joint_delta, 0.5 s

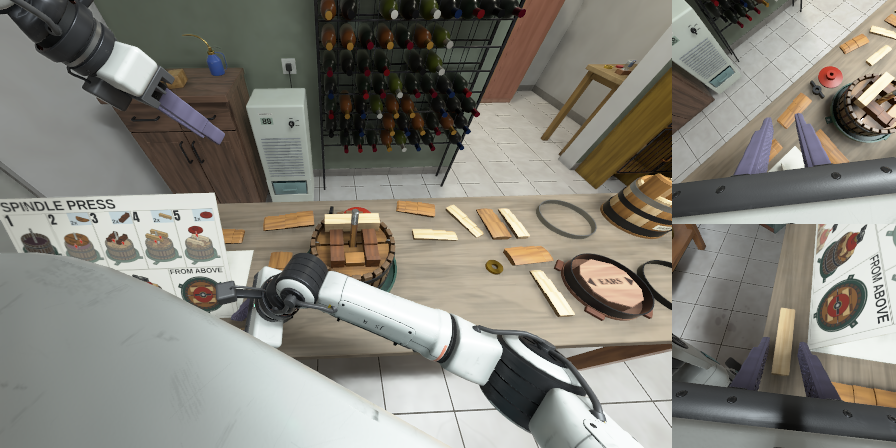R joints 49 -12 -88 87 -116 63 -26, 186 282 61, -29 54 -79, 88 48 0, 44. L joints 90 98 -62 122 -85 83 18, 412 422 351, 53 -8 -84, -14 -99 0, 35. Torso joints 391. Base. Camera 140 33 576, 58 27 -76, 43 -91 0

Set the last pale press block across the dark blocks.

R466485490454480481471500 L500500500500500499500500
